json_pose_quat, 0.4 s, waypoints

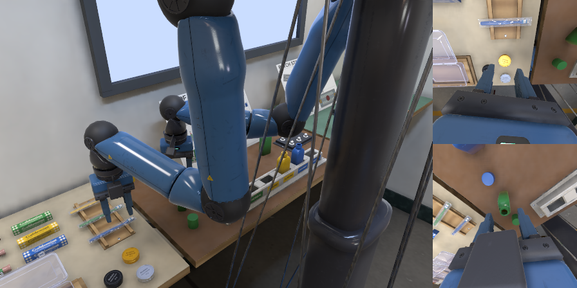R 386 80 134, 0 0 -100, -55 -84 0, 54. L 334 309 149, 0 0 -100, -22 -97 0, 45. Base. Camera -325 531 710, 66 -57 -49, -66 -75 -2
{"right": {"position": [0.386, 0.080, 0.134], "rotation": [0.000, -0.958, 0.285, 0.000], "gripper": 0.054}, "left": {"position": [0.334, 0.309, 0.149], "rotation": [0.001, -0.994, 0.113, -0.002], "gripper": 0.045}, "base": [0.000, 0.000, 0.000]}

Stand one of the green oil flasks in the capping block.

{"right": {"position": [0.388, 0.081, 0.059], "rotation": [-0.001, -0.953, 0.302, 0.001], "gripper": 0.045}}
